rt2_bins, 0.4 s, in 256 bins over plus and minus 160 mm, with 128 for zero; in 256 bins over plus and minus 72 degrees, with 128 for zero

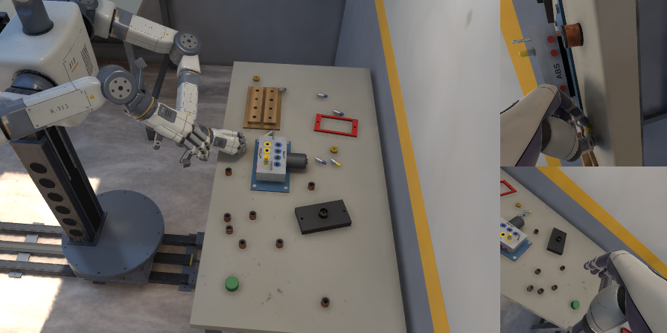R 487 -320 372, 0 0 -100, 100 0 0, 96, tips 15 -12 123, 21 106 124, 4 106 125, -13 107 122, -28 104 102. L 585 35 11, 39 74 -55, -88 47 0, 6, tips 14 -32 125, 15 -63 126, 7 -43 74, -10 -40 65, -22 -39 59. Base. Camera 704 -996 1144, -5 63 -77, 100 8 0

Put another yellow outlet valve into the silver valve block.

0 128 128 128 128 128 128 0 128 128 128 128 128 128 128 128 128 128 128 128 128 128 128 128 127 128 127 128 128 255 128 123 127 128 133 128 128 128 128 128 128 128 128 128 128 128 128 128
